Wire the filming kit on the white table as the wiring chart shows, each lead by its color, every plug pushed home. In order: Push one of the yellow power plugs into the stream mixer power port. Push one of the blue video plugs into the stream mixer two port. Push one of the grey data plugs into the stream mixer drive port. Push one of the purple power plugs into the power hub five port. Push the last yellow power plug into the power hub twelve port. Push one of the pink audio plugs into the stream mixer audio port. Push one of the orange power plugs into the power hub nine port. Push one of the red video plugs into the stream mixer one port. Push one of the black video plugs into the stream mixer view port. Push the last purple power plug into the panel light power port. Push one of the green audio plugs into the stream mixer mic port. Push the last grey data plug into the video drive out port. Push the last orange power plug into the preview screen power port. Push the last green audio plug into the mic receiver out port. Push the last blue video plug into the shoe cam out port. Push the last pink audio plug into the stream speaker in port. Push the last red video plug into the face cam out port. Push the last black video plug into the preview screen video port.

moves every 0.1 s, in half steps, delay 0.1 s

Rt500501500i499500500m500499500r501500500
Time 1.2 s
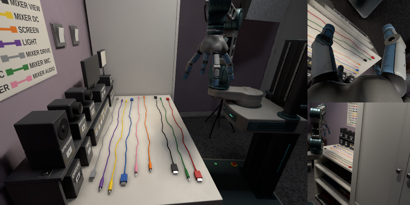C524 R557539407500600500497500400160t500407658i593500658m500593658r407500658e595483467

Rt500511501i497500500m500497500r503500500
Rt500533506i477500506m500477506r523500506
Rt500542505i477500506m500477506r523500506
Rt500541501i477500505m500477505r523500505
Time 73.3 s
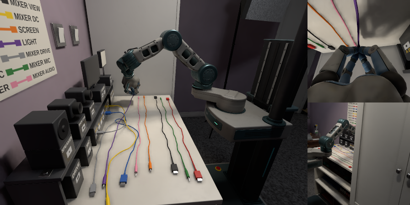C524 R467589498506583556437460566001t500489659i512500659m500509658r491500659e521506457

R492500489498462499500
R492500489498462499500t500528482i462500472m500465474r537500472
R492500489498462499500t500531479i458500466m500461468r541500466
R492500489500464500500t500534475i454500460m500457462r544500460
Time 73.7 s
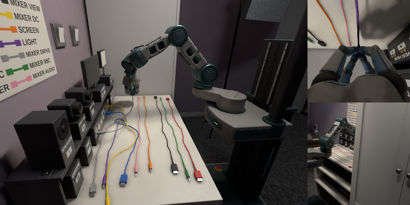C524 R465588495492583555420462547000t500489659i512500659m500508658r491500659e528501459

R494498490499464502500t500537471i451500454m500454456r548500454
R492498489497462501500t500539468i448500448m500452450r550500448e535490523
R491498491498462499500t500537472i451500454m500455457r547500455
R491500491498464499500t500539468i448500448m500452451r550500449
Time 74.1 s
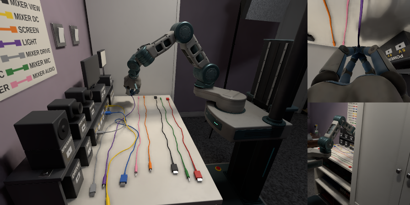C524 R462588493478583550411462523000t500489659i512500659m500508658r492500658e535498462

R492500489498464499500
R491498491498462499500t500537472i451500454m500455457r547500455
R492498494498462499500t500539468i448500447m500452450r550500448
R491500491498464499500i448500448
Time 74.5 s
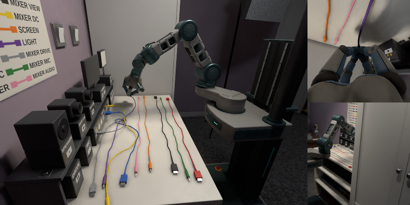C524 R460588491466584542407463499000t500489659i512500659m500508658r492500658e541495466

R491500491498464499500
R491498491498462499500
R490498493498462499500
R490500493498464499500
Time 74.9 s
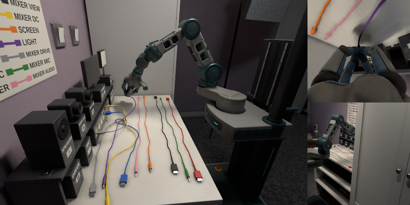C524 R458588489456585531411463474000t500489659i512500659m500508658r492500658e545494471

R490500493498464499500
R491498491498462499500
R491498491499462502500t500537472i451500454m500455457r547500455
R490500493497462501500t500539469i448500448m500452451r550500449
